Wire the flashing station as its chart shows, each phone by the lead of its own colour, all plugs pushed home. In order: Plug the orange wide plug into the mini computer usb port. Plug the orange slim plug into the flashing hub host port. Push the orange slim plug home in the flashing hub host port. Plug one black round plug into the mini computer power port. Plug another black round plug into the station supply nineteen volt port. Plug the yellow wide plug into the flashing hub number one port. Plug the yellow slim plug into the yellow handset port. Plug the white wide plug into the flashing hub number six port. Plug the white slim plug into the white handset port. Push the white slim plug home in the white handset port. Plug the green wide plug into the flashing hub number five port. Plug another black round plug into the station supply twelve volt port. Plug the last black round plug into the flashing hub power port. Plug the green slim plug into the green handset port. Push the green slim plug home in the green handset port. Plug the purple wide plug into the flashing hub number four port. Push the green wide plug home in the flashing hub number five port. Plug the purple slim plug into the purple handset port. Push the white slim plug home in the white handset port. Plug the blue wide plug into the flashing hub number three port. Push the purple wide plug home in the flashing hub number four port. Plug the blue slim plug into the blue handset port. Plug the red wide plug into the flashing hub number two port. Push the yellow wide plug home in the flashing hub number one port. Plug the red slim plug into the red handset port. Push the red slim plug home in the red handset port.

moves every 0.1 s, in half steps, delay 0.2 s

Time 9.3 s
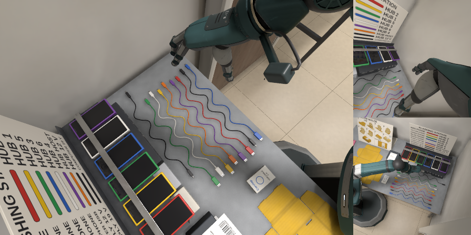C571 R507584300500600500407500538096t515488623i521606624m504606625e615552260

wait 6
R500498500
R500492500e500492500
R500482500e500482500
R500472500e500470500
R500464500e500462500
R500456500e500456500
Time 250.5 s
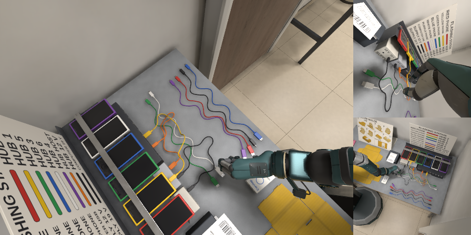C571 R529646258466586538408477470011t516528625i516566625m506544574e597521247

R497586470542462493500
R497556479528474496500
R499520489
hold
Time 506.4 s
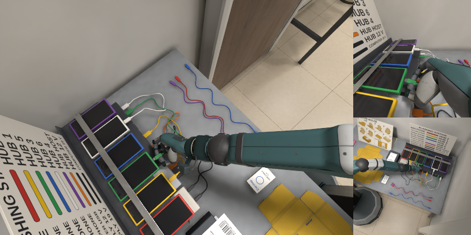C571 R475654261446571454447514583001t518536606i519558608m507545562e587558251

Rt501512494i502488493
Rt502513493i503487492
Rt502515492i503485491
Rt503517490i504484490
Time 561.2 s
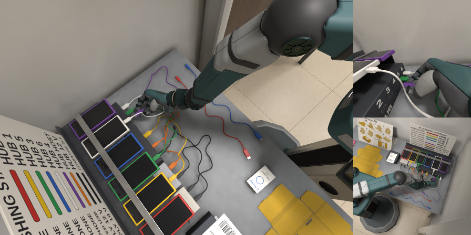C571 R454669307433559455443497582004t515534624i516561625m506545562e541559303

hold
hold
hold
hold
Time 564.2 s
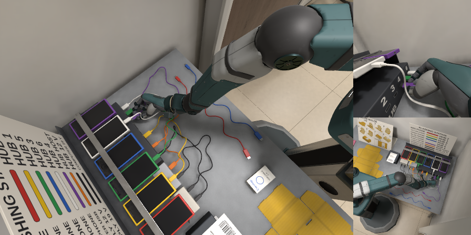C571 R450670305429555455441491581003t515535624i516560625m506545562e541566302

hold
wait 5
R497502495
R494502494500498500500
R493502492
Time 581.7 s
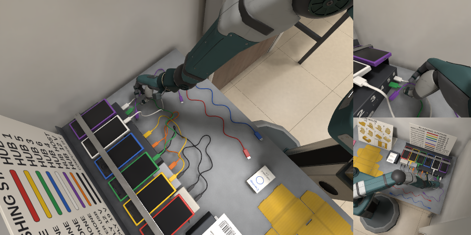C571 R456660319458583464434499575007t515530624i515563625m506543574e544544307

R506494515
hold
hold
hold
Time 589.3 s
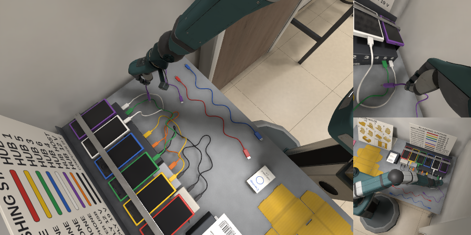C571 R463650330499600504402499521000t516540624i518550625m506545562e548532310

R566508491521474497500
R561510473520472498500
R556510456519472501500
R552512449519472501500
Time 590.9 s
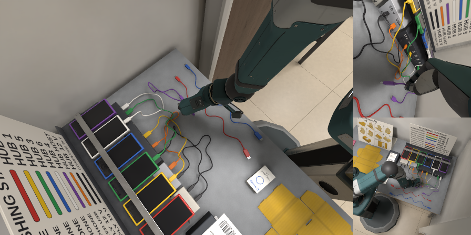C571 R499656309480588543409500458000t517540624i518550625m506545562e551521299

hold
hold
R502502499501498502500
R506516494506494503500
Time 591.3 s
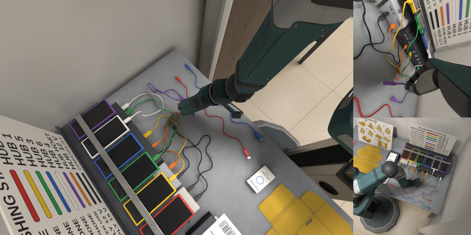C571 R499656309480588543409500458000t517540624i518550625m506545562e551521299

R510530492510488506500
R508538493513486507500
R504536495511488508500
R500532500507494505500
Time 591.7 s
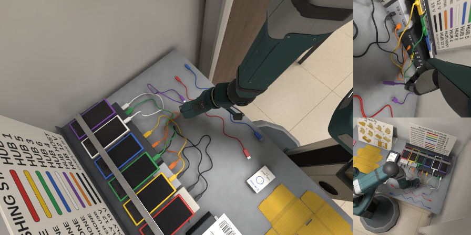C571 R500660308476586546412500453000t517540624i518550625m506545562e549524299

R496528505
R492526507
R492526507
R492526507500502500500
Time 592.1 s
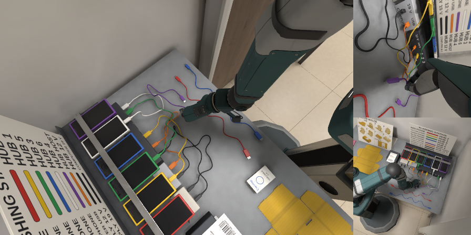C571 R499665308471583548414500450000t516540624i518550625m506545562e546532299

R493524508
R491524509500502500500
R491522509
R492524507
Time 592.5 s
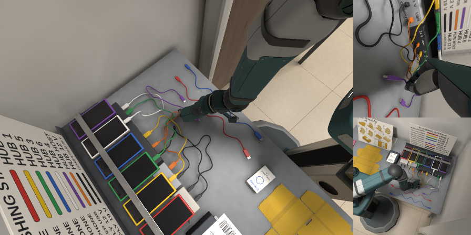C571 R497671310472583549413500451000t516540624i518550625m506545562e544537300

R494522506
R497514504
hold
hold
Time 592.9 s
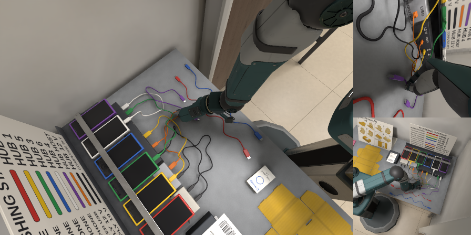C571 R496675311473583549413500451000t516540624i518550625m506545562e543542301

R500500500
hold
hold
hold
R504502503500502500500
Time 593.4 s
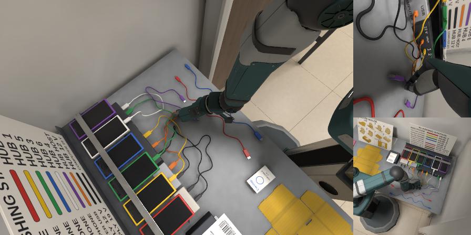C571 R496676311472583549413500451000t516540624i518550625m506545562e543542301

R506504506i502484493
Rt500511496i501490496m500499503
Rt500500499i499502499m500498507
Rt500493500i498513501m500500508
Rt500491500i498512500m500499509
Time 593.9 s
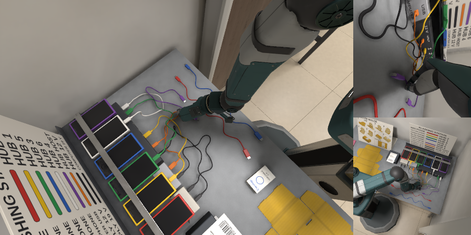C571 R496676312473583549412500452000t515540624i517550625m506545563e543543302

Rt500491501i498511500m500500503
Rt500496500i499504500m500500502
Rt500499500i500501500m500500502
Rt500501500i500499500m500500502
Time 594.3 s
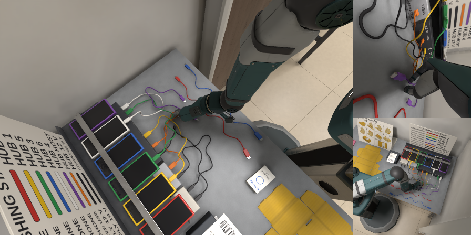C571 R496676312473583549412500452004t515533624i516561625m506544573e543543302

hold
hold
hold
R500490500
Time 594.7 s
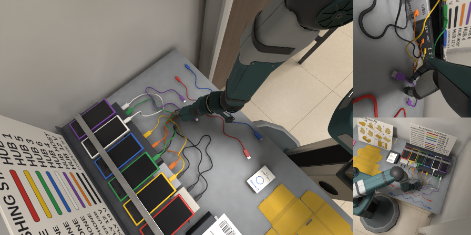C571 R496676312473583549412500452006t515532625i515562625m506544574e543543302

R502482499t500495500i500505500
R508476493501498502500
R515476485504494503500
R521478477506490503500
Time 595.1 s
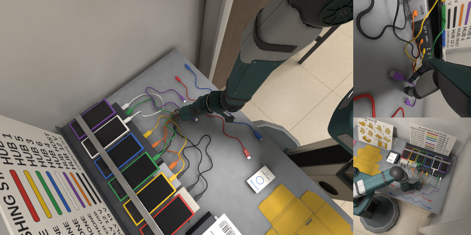C571 R496675312473583549412500452005t515532625i515562625m506544574e543541301

R526478472509486504500
R529478470510484506500
R528480471508486507500
R519488480505492504500
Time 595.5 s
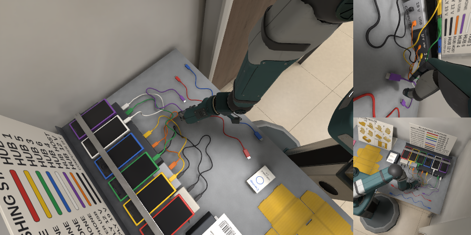C571 R499670308469581550415500447013t515527625i515566625m506544574e544537299

hold
hold
hold
hold
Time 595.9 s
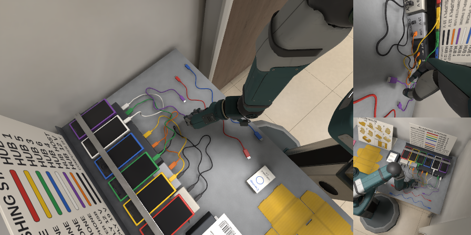C571 R504667303462577552419500441013t515527625i515566625m506544574e544536296

hold
hold
R504462491504496503500
R507424480505492504500
R510404476505490504500
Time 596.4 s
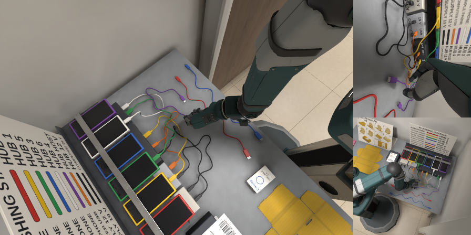C571 R504667303462577552419500441013t515527625i515566625m506544574e544536296

R510406476505490504500
R508406477506490503500
R509412479505490504500
R506444485
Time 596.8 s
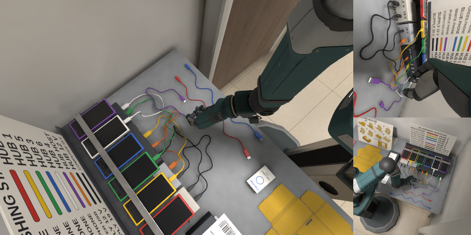C571 R505648299456573552424500435013t515527625i515566625m506544574e550520293

R503478494
R498498501
hold
hold
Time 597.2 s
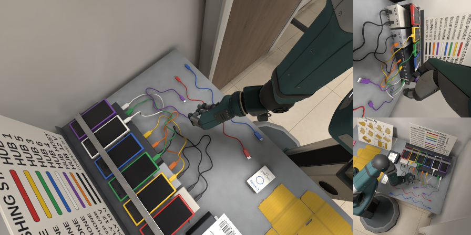C571 R506638296453572551426500433013t515527625i515566625m506544574e558509290

hold
B504500500
B517500500
B533500500
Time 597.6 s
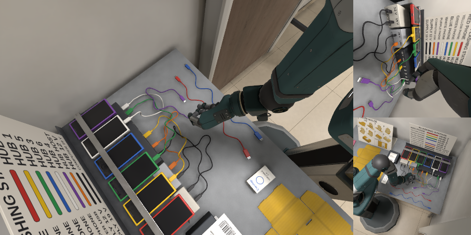C571 R506638296453572551426500433013t515527625i515566625m506544574e558509291

B546500499
B549500499
B545500499
B531500499
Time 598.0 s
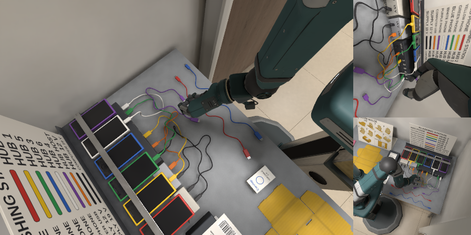C571 R497638307453572551426500433013t515527625i515566625m506544574e550509299

B514500499
hold
hold
hold
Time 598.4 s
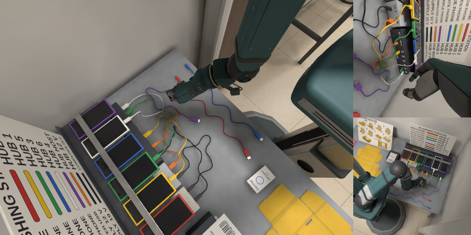C571 R490638316453572551426500433013t515527625i515566625m506544574e541509310

hold
hold
hold
R521536484500496500500
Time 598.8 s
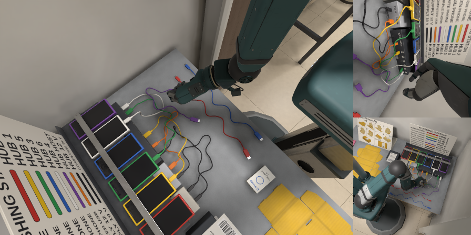C571 R490638315453572551426500433013t515527625i515566625m506544574e542509309

R540574469500492500500
R550596459500488500500
R549594457500488500500
R551594456500488500500
